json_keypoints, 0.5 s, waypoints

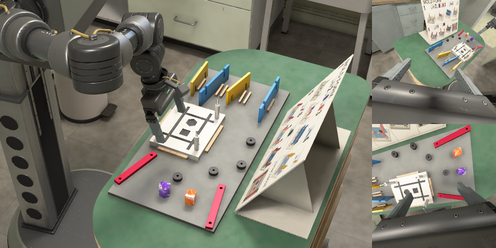R 455 -218 168, 24 3 -97, -15 -99 -7, 110. L 510 370 295, 43 -68 -59, -85 -53 0, 110. Base. Camera 821 -1314 1246, -21 70 -68, 96 28 -1
{"right": {"points": [426.2, -221.1, 284.0, 464.5, -153.5, 171.9, 445.0, -281.7, 163.2]}, "left": {"points": [458.6, 452.1, 365.3, 455.4, 335.5, 294.5, 565.4, 404.9, 294.7]}, "base": [0.0, 0.0, 0.000]}

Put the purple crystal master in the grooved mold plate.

{"right": {"points": [433.3, -242.6, 289.7, 496.6, -202.3, 175.8, 436.4, -317.5, 175.7]}, "left": {"points": [458.4, 452.0, 365.4, 455.3, 335.4, 294.7, 565.2, 404.7, 294.8]}, "base": [0.1, 0.0, 0.000]}
